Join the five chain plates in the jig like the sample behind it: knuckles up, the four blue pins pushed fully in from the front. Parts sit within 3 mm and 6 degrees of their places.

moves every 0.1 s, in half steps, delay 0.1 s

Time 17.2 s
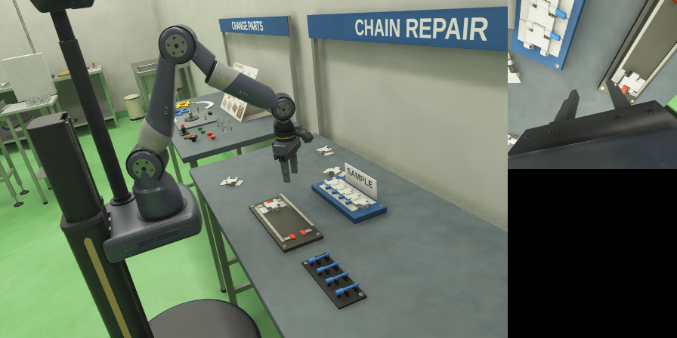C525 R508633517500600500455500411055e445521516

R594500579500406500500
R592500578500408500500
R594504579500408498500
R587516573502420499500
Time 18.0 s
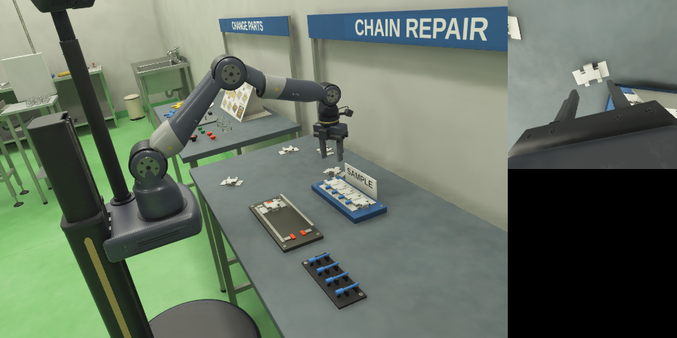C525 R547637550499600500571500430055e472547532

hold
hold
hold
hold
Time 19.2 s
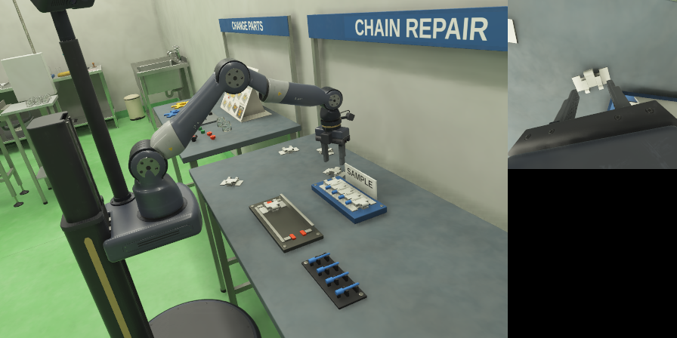C525 R549641551500600500572500431055e474549532

R498544501
R498532500500500500460
R497514497500500500460
R499504498500500500460
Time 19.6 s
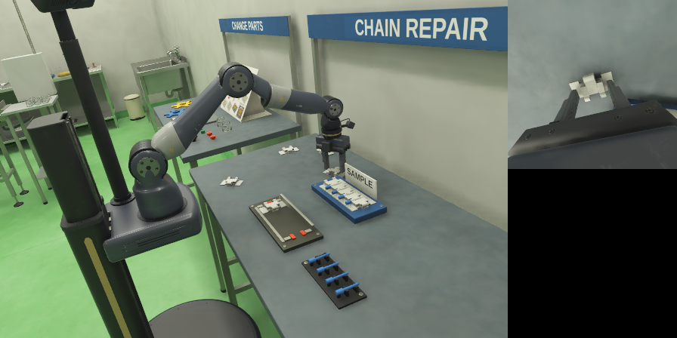C525 R549650551500600500573500432053e476553533

R498498500500500500460
R498498500500500500490
R498498500500500500490
R499498498500500500490
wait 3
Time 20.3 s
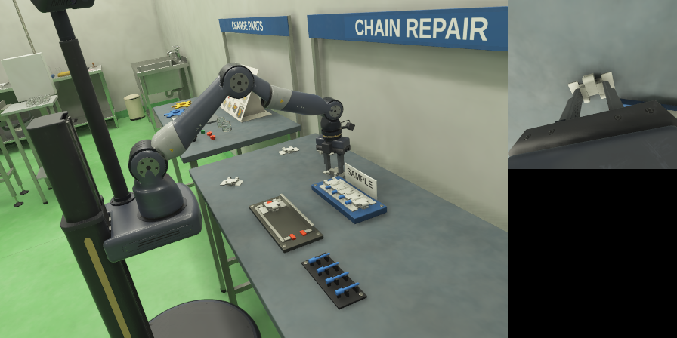C525 R549650551500600500573500432041e476553533

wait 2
R500476500
R498450500
R495418495500510500500
R487398484500524500500
R460420453500552500500
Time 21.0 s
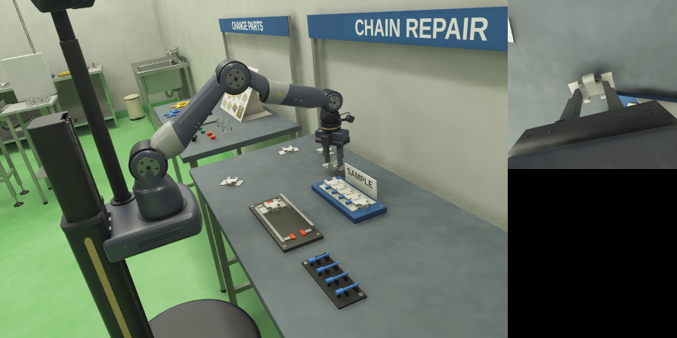C525 R548640551500600500571500430041e473549532

R431456423500578500500
R415480405500590500500
R413492402500592500500
R415498403500592500500
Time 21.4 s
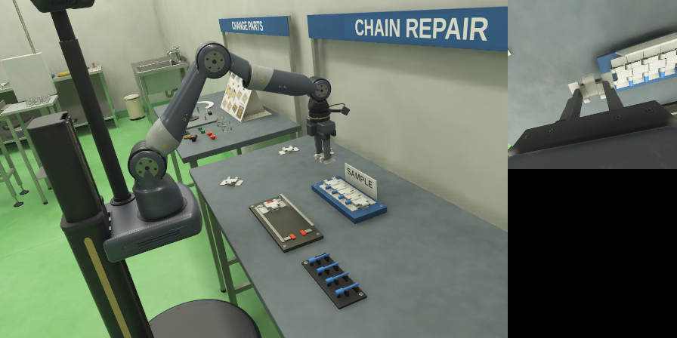C525 R535629537500600500527500404041e461533524

R415498405500592502500
R411498402500592502500
R415498403500592500500
R415500403500592500500
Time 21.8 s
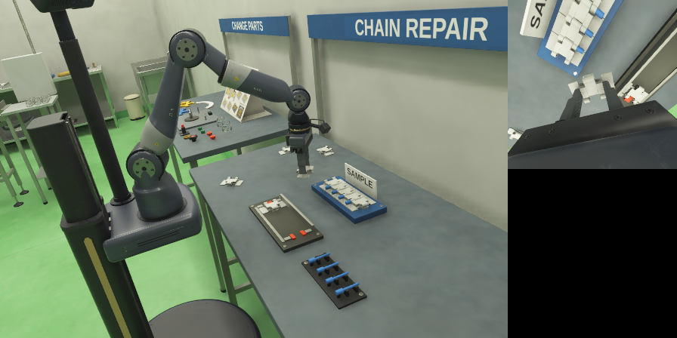C525 R517629516499600500458500409041e448522514

R416504405500588500500
R424524415500574502500
R437544431500556502500
R462552455500530500500
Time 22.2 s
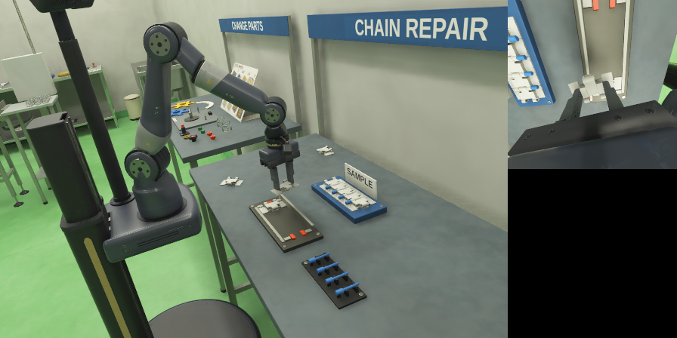C525 R499631496500600501412500452041e437517506

R481548479
R493530494
hold
hold
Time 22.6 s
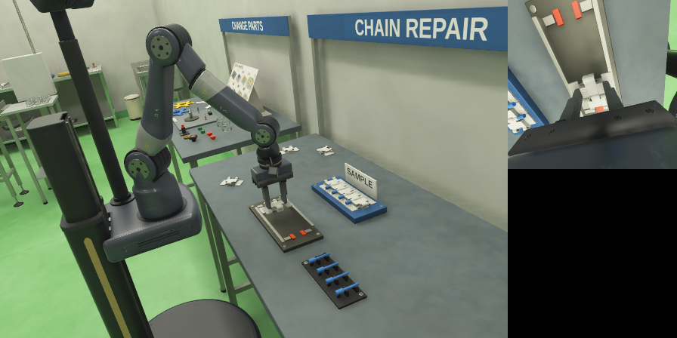C525 R493640490500600501406500465041e440518503

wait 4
R500500502
hold
R500500500
hold
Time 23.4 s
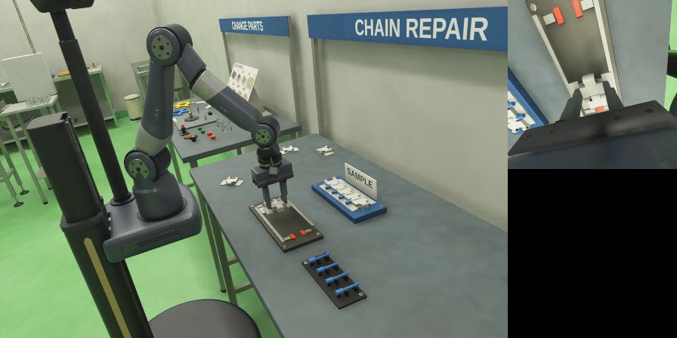C525 R493641490500600501407500464041e440518503

hold
R500510500
R500522500
R500524500
R501522502
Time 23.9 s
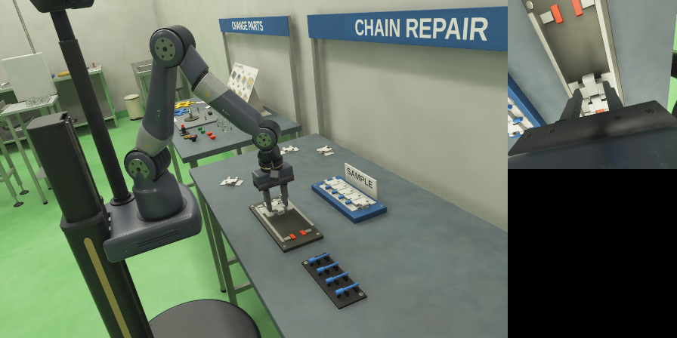C525 R494644490500600501407500464041e442520503

R500518506
R498514508
R498510510
R498508510
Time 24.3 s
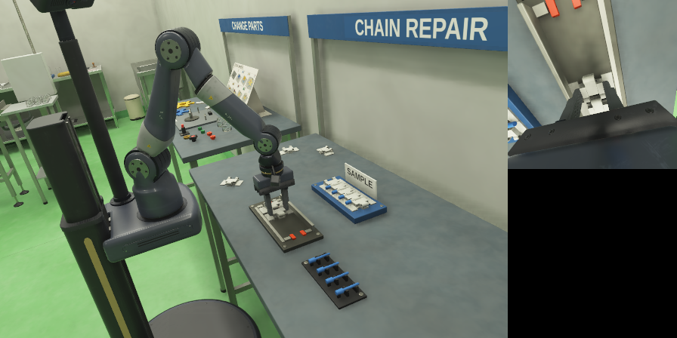C525 R494648491500600501407500464041e445521502

R497506512500500498500
R497504512
R497504514
R497504514
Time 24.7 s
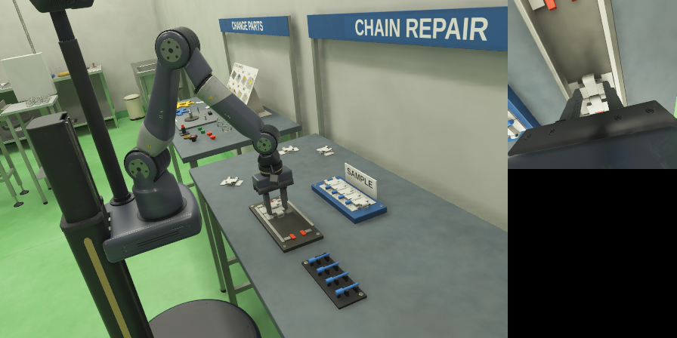C525 R493648493500600501407500464041e445521503

R497504512502498499500
R495504511502496500500
R495502511502500500500
R495502511502506500500
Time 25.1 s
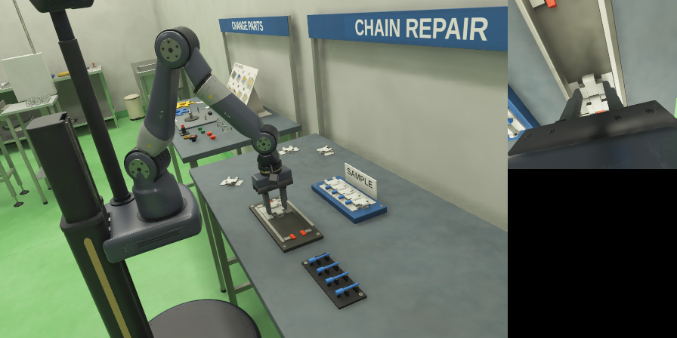C525 R493648493500600500407500464041e445521504

R496504509504500501500
R498502510504494501500
R500502506
R505502503502500500500
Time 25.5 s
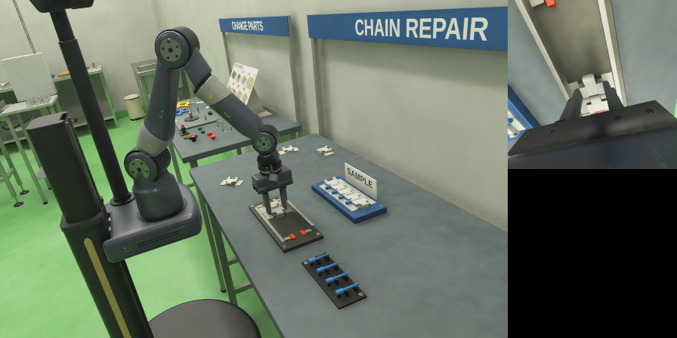C525 R493648494500600500407500464041e445521504

hold
hold
R500502506502504499500
R498502510
R496502509502500499500
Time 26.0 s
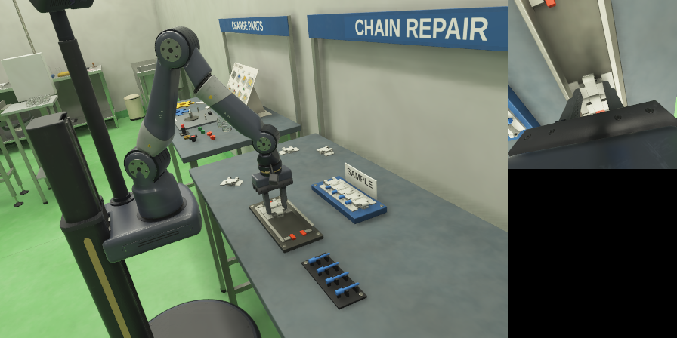C525 R493648494500600500407500465041e445521504

R496502509502496500500
R496502509502500500500
R498502510502506499500
R498502510502500500500
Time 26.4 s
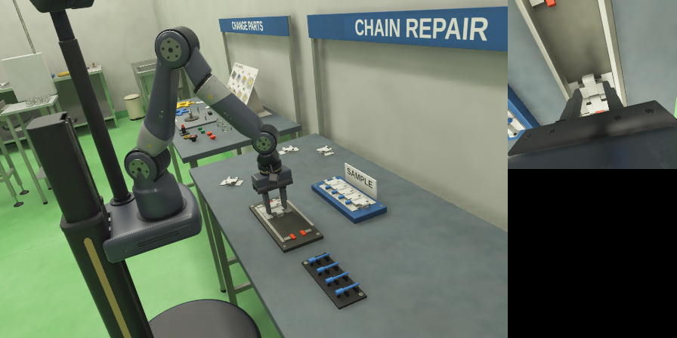C525 R493648494500600500407500464041e445521504

R498502508504494501500
R503502505
R506502501502500500500
R508502502
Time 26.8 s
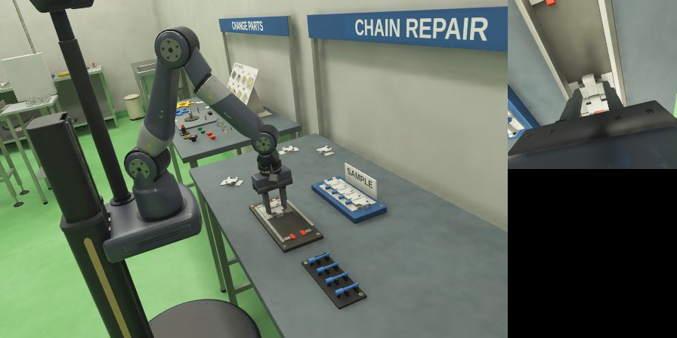C525 R493648494500600500407500464041e445521504

hold
hold
R506502501502502499511
hold
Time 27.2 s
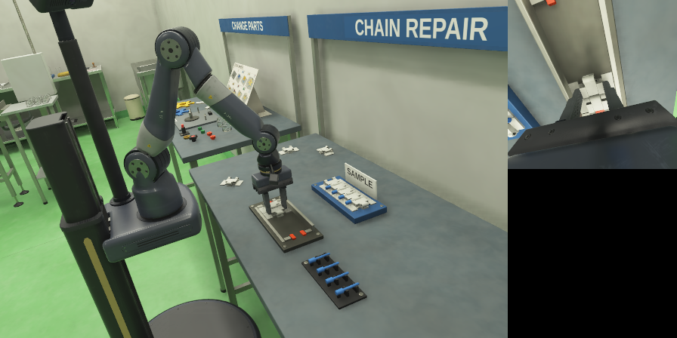C525 R493648494500600500407500463041e445521504

hold
R500500500500500500500
hold
R498498500
hold
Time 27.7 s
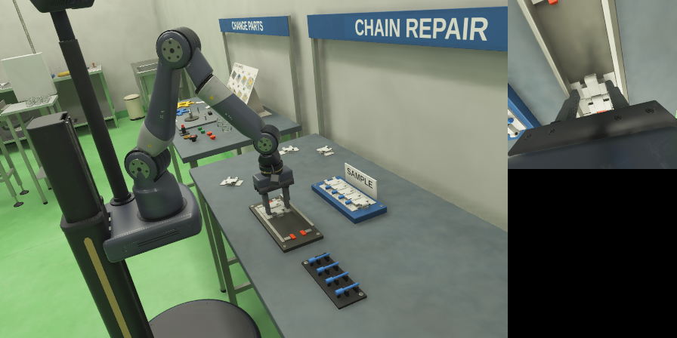C525 R494648494500600501407500464052e446521504

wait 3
R498478500500502500500
R497454503500504500503
R483434529500514500500
R467430558500526500500
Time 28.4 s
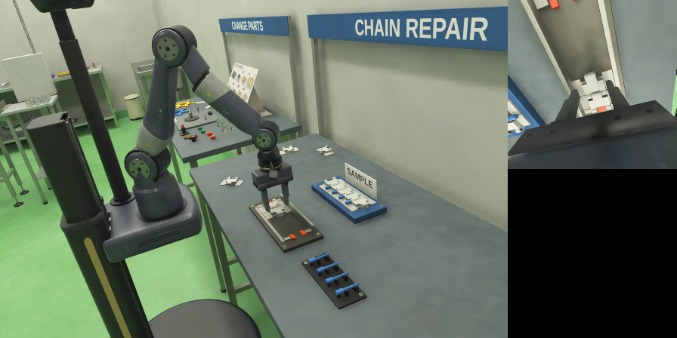C525 R493643494500600501406500465055e442519504

R450452584500532500500
R440478600500534500500
R436492610500534500500
R435498612500534500500
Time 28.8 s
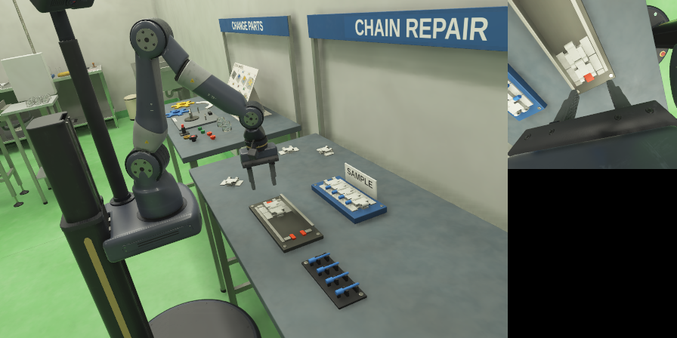C525 R483633511500600500401500487055e426512512

R433500611502534500500
R433502611502534500500
R433502611502534500500
R436504608502532500500
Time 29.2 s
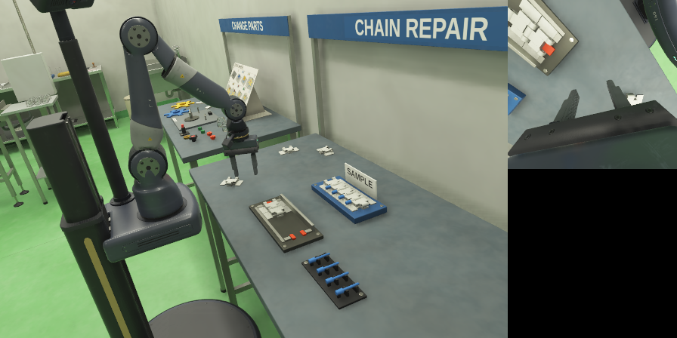C525 R469633535500600499401501513055e417510518

R438514606502530500500
R446526594502524500500
R461538565503514503500
R480542532
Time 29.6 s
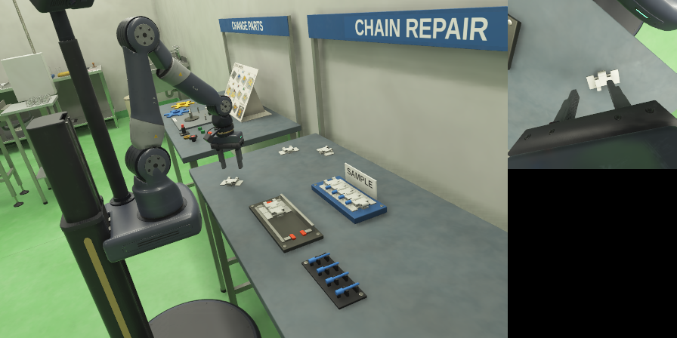C525 R458635555501600499405501532055e416511525

R493528513
hold
hold
hold
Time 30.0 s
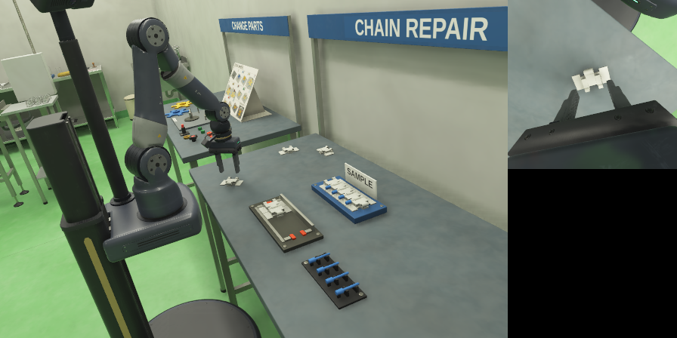C525 R454641562499600500407500536055e420513531

R501522496
R501544496
R499546496
R499536498500500498460
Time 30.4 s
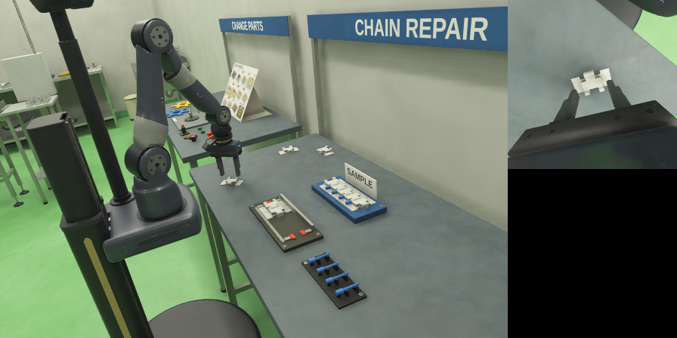C525 R454644561499600500407499536055e423514534

R499518498500500498460
R500504498500500500460
R500500498500500500460
R500500500500500500490
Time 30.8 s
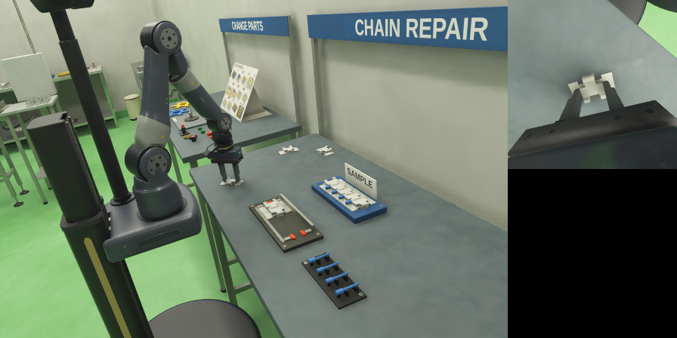C525 R454651561500600500407500536042e427516537

R498500500500500500490
R500500498500500500490
R500500498
hold
hold
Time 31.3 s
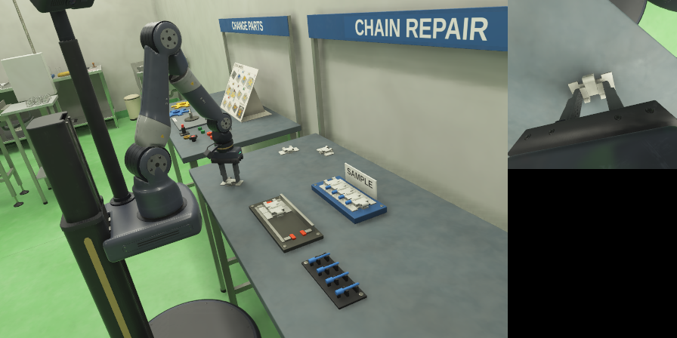C525 R454651561500600500407500536041e427516537

hold
R500478498500498500500
R501452494500494500500
R513426474500486500500
R527418449500478500500
R543438420500474500500
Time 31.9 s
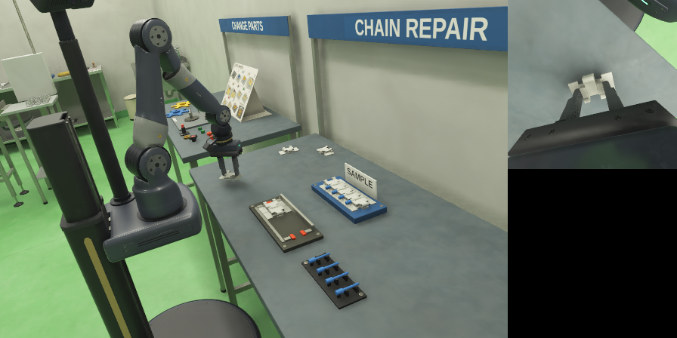C525 R454644560500600500405500532041e420512529

R554466398498472500500
R561486389498472500500
R561496385498472500500
R564502384498472500500
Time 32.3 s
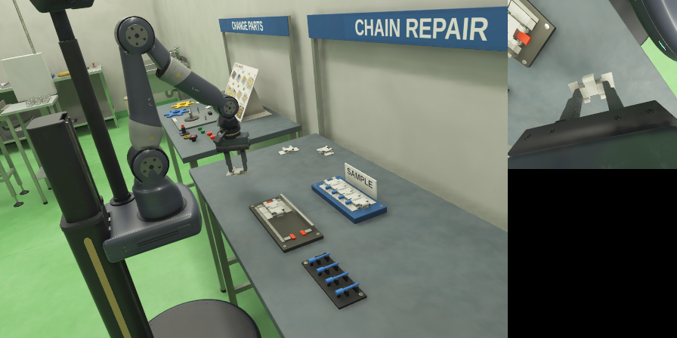C525 R464632542500600501401500513041e414510518

R562502382498472500500
R561502385498472500500
R561502385498472500500
R561502385498472500500
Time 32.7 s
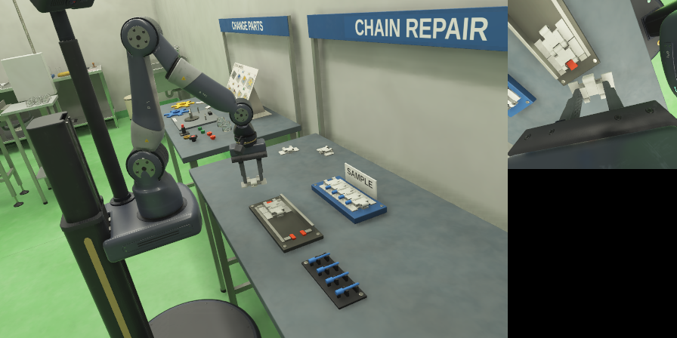C525 R479632515500600502401500490041e422511513

R559506387498472500500
R559518389498474500500
R551530403498480500500
R535540434498488500500
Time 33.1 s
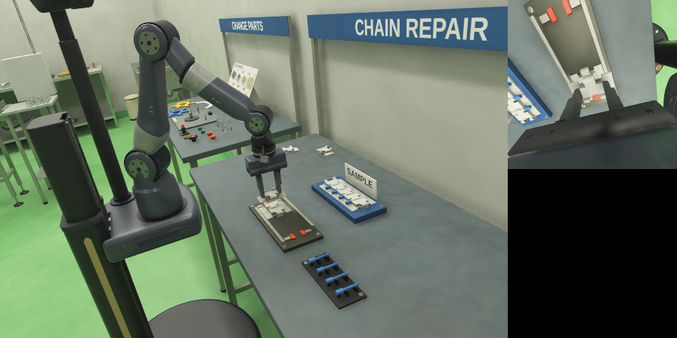C525 R492633491500600502405500470041e434516504

R518542467
R507528489
hold
hold
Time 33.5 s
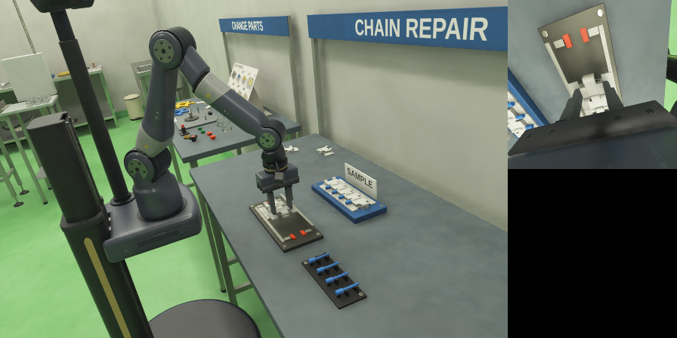C525 R497641481500600501407500465041e443520499

hold
R500508502500500498500
R500518502
R501522502
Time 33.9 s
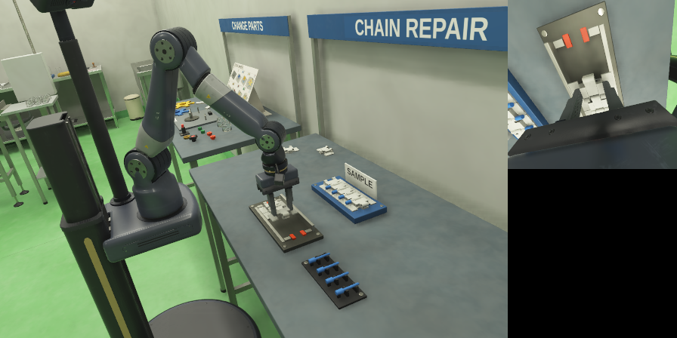C525 R497642481500600501406501465041e443521499

R503522503
R500520506500500498500
R498514508
R498510510
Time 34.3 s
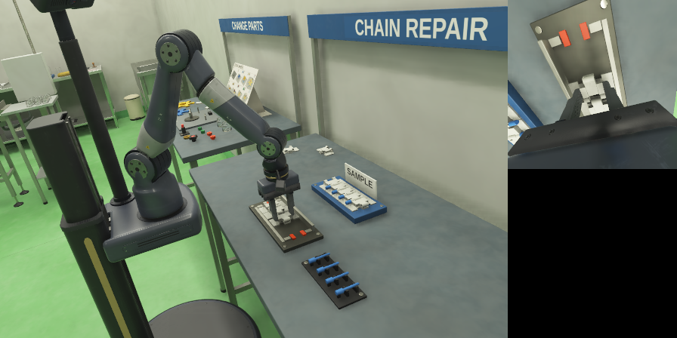C525 R497647482501600501406501465041e446523498

R498506510
R497506512
R497504512
R497504512
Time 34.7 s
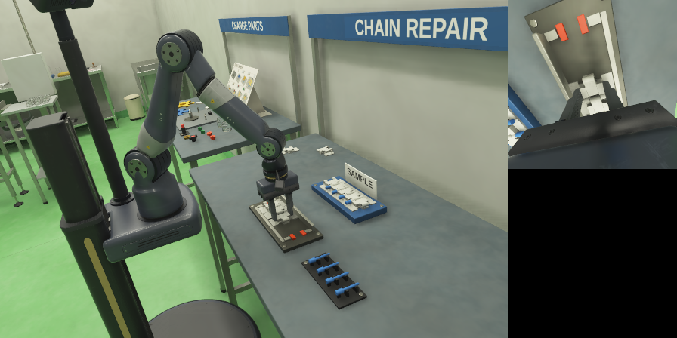C525 R496648484501600501406501465041e447523499

R497504512
R497504512502498499500
R495502511502496499500
R495502511502502499500
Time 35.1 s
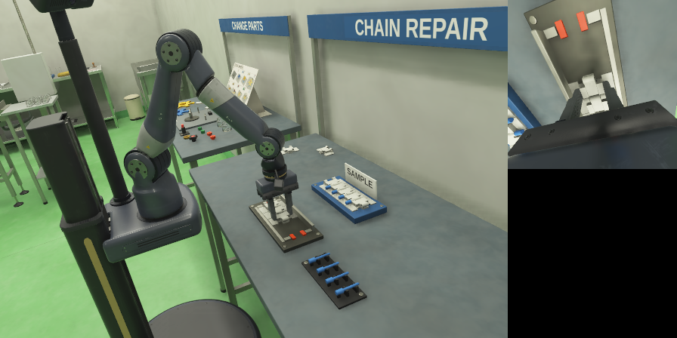C525 R496648485501600500407501464041e447522499

R495502511504506499500
R497502512504502501500
R498502510504496501500
R502502507
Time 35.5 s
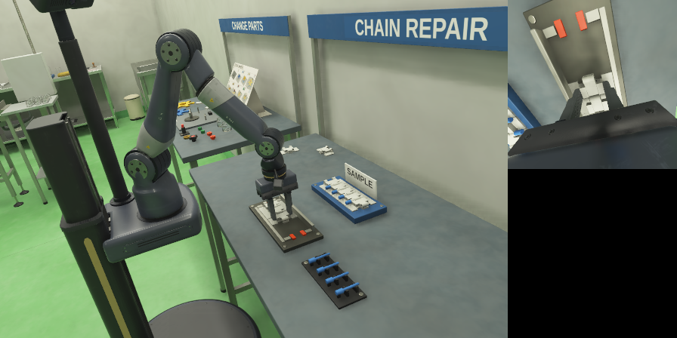C525 R496648485501600500407501464041e446522500

R506500500502500500500
R506500500502502499500
hold
hold
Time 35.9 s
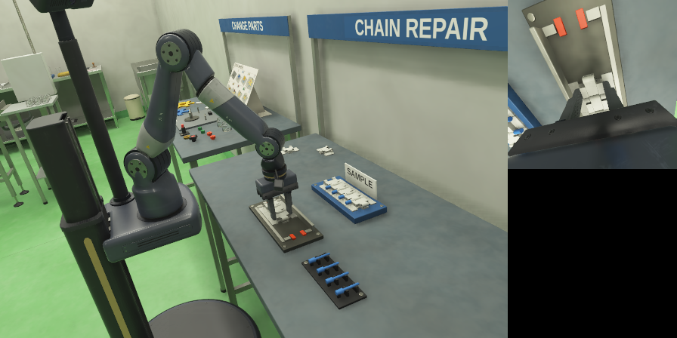C525 R496648485501600501407501464041e447522499

R506502500500500498511
hold
hold
R498498500
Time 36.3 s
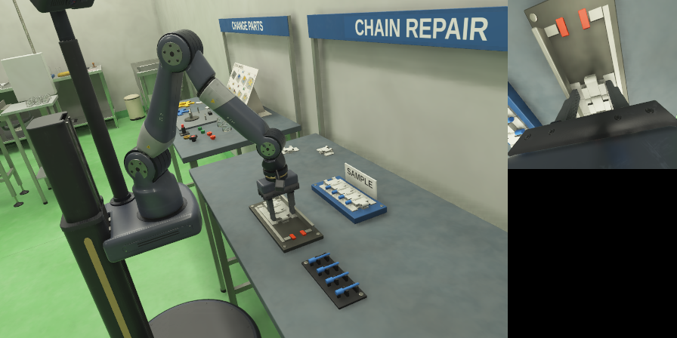C525 R497648485501600501407502464052e447523499

hold
hold
hold
hold
R500478500
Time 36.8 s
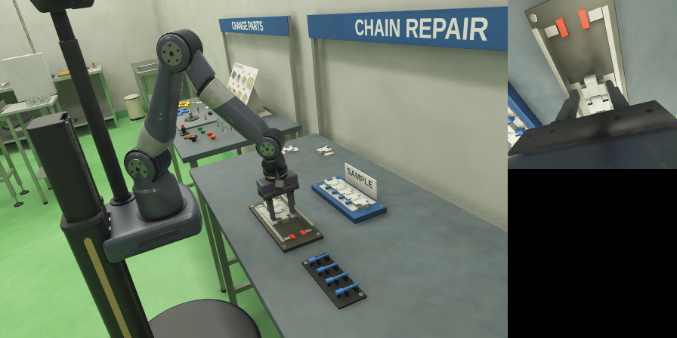C525 R497648485502600502407502464052e447523499

R500452506500502500503
R503430530
R506422559500502502500
R510442593
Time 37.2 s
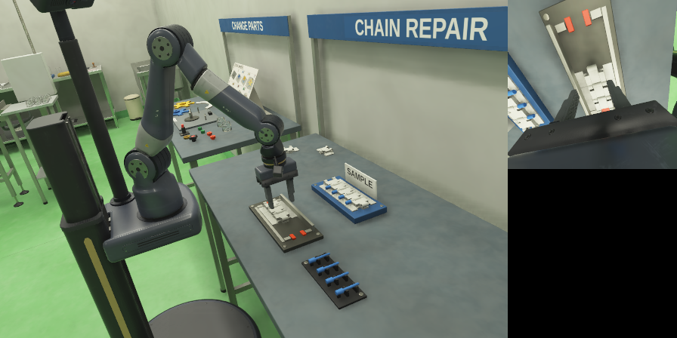C525 R497637489502600502406502465055e441519502

R512472616500502500500
R514490627500504500500
R515498629
R515502631502502500500
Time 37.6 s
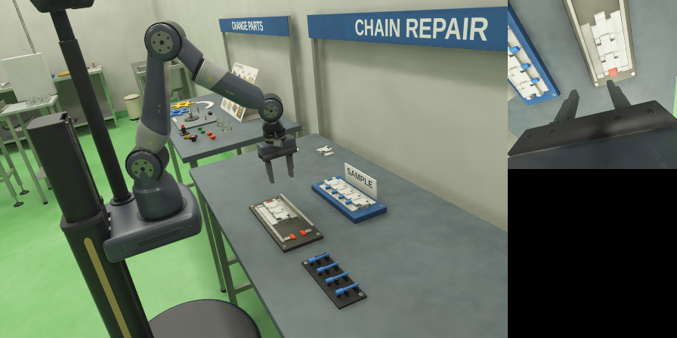C525 R500630514501600500406501467055e436516512

R515502631502504500500
R513500629
R514502627
R513502629500502500500
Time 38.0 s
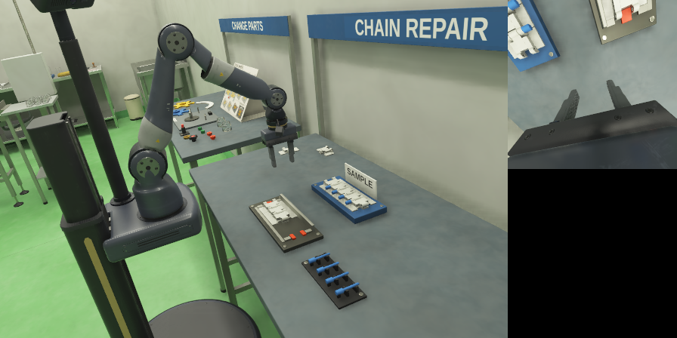C525 R503630539500600500405501469055e440518523

R515502631500504500500
R515500629502504499500
R514500627
R513500629502502500500
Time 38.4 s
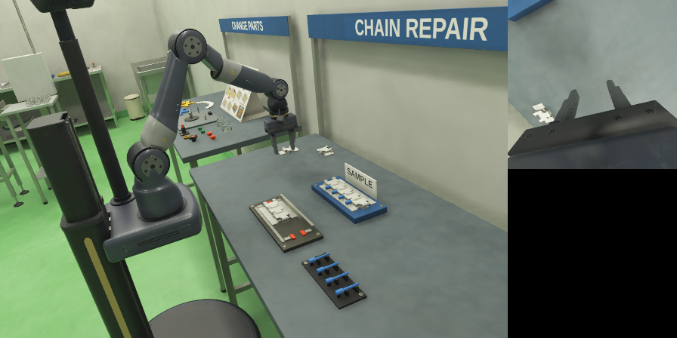C525 R507631571501600500404501471055e445524536

R515500629500504500500
R514502625500504500500
R512506625
R512518616502502500500
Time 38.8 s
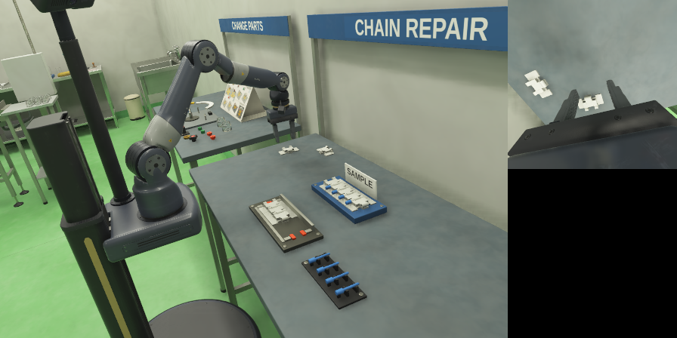C525 R510631596500600499404500473055e450534551

R512534602
R506544565
R503544528
R500526506
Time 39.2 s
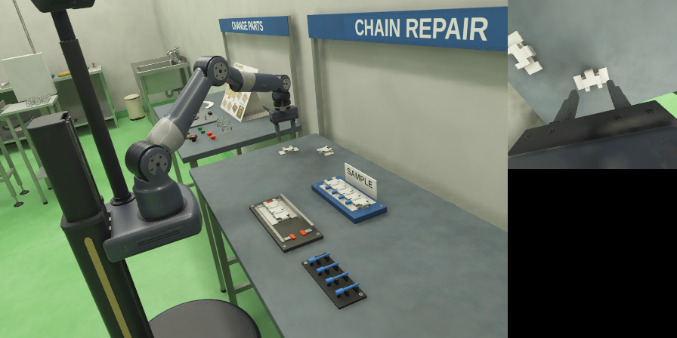C525 R513638618500600499403499474055e455548565

R500508500
hold
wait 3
R497498495
R498496493
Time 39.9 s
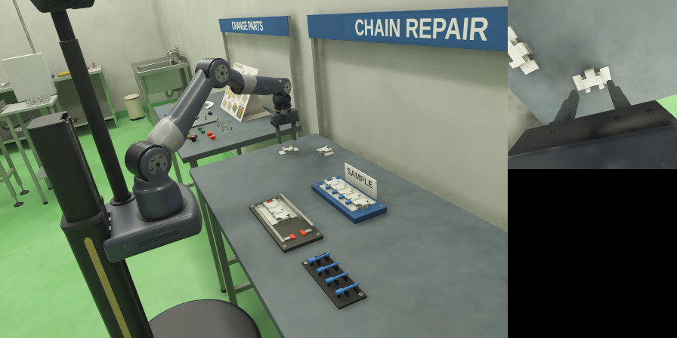C525 R513641619500600500403500474055e456551566

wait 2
R499498498
hold
R499510498
R499532498
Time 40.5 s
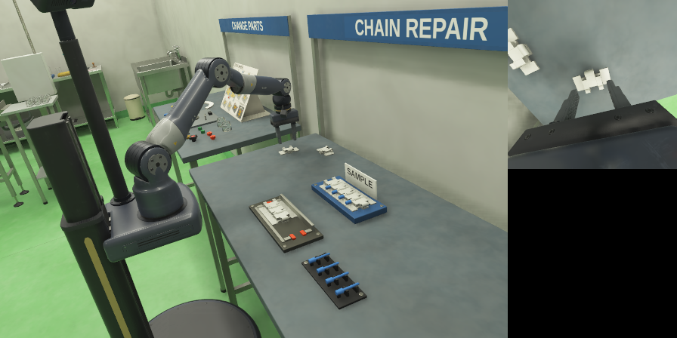C525 R513641618500600500403500474055e456550565

R500544498
R500540498
R499524498500500500460
R499510498500500500460
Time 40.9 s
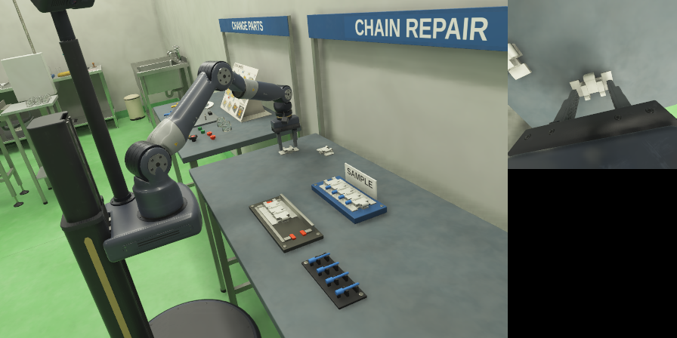C525 R513648618500600500403500474055e457554567

R499498498500500498460
R499498498500500498460
R499498498500500500490
R499498498500500500490
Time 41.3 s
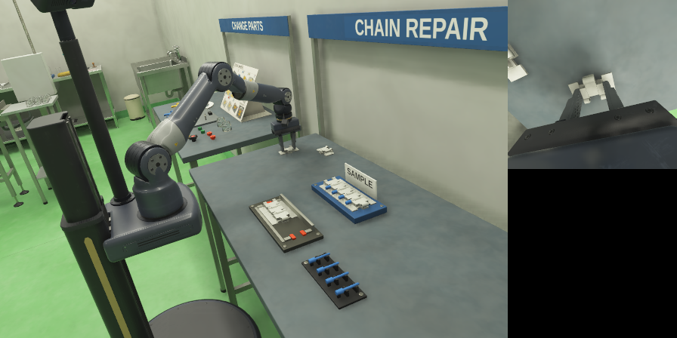C525 R513650618500600500403500474041e457554567

R499498498500500500490
hold
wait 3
R499474498
R500448494
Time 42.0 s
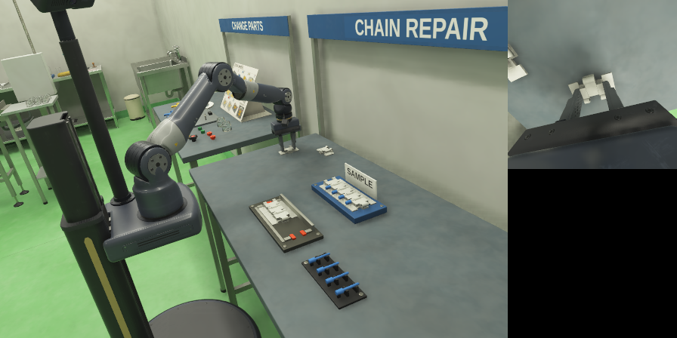C525 R513650618500600499403500474041e457554567

R499420473
R495410445502498500500
R493426412
R490456384500498500500
